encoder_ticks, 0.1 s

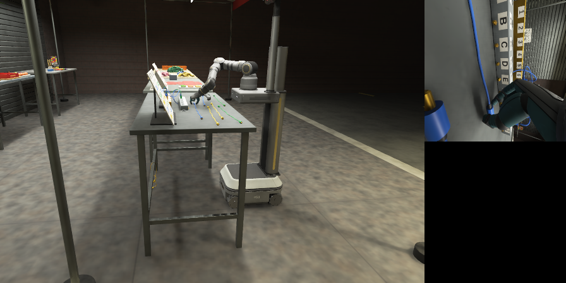R joints 45 82 65 119 -141 91 70, 485 -13 832, 0 -64 -77, 100 1 -1, 13, tips 12 22 105, 13 57 106, 5 37 62. Torso joints 577. Base. Camera 682 2098 1203, -15 -94 -31, -99 15 2
2557,2979,2788,3399,441,3081,2840,13,12,22,105,13,57,106,5,37,62,577,0,0,2048

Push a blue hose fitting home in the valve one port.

2556,2980,2786,3398,439,3079,2841,11,12,24,105,13,55,105,5,37,61,577,0,0,2048
